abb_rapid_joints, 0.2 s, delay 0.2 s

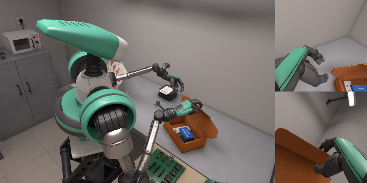R joints 12 23 -39 121 -63 -56 75, 530 -103 252, 89 -9 -45, 44 -12 89, 44, tips 15 23 124, 24 87 125, 6 77 126, -10 41 63, -22 40 57. L joints 36 36 -23 94 57 -57 45, 605 155 204, 10 -69 -72, -99 -15 0, 36, tips 15 -22 124, 24 -72 125, 6 -72 125, -10 -40 66, -21 -39 60. Torso joints 321. Base. Camera -92 -680 843, 36 77 -54, 92 -39 5
T_ROB_R: MoveAbsJ [11.9,22.6,-39.2,120.6,-62.9,-55.6,75.0], vmax, fine, tool0;
T_ROB_R: g_MoveTo 44.0;
T_ROB_R: Set_thumb [15.0,23.0,124.3];
T_ROB_R: Set_index [24.3,87.2,125.5];
T_ROB_R: Set_middle [5.9,76.8,125.7];
T_ROB_R: Set_ring [-9.6,40.7,62.7];
T_ROB_R: Set_little [-22.0,40.3,56.9];
T_ROB_L: MoveAbsJ [36.4,35.8,-22.9,93.6,57.1,-57.3,44.8], vmax, fine, tool0;
T_ROB_L: g_MoveTo 35.7;
T_ROB_L: Set_thumb [14.9,-21.5,124.3];
T_ROB_L: Set_index [23.6,-72.2,125.2];
T_ROB_L: Set_middle [6.5,-72.4,125.1];
T_ROB_L: Set_ring [-10.1,-40.0,66.5];
T_ROB_L: Set_little [-21.4,-39.2,59.9];
Set_torso [321.5];
Set_base [0.0,0.0,0.0];

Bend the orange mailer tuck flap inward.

T_ROB_R: MoveAbsJ [4.3,28.8,-23.0,133.8,-31.6,-57.9,70.3], vmax, fine, tool0;
T_ROB_R: g_MoveTo 39.0;
T_ROB_R: Set_thumb [15.0,21.3,124.2];
T_ROB_R: Set_index [24.1,78.6,125.5];
T_ROB_R: Set_middle [6.5,71.9,124.7];
T_ROB_R: Set_ring [-9.6,40.7,64.7];
T_ROB_R: Set_little [-21.6,39.9,58.4];
T_ROB_L: MoveAbsJ [36.4,35.8,-22.9,93.6,56.9,-57.3,44.9], vmax, fine, tool0;
T_ROB_L: g_MoveTo 35.9;
T_ROB_L: Set_thumb [14.8,-21.3,124.3];
T_ROB_L: Set_index [23.8,-71.6,125.1];
T_ROB_L: Set_middle [6.4,-72.5,125.2];
T_ROB_L: Set_ring [-10.2,-40.0,66.7];
T_ROB_L: Set_little [-20.5,-39.3,59.4];
Set_base [-0.1,0.0,0.0];
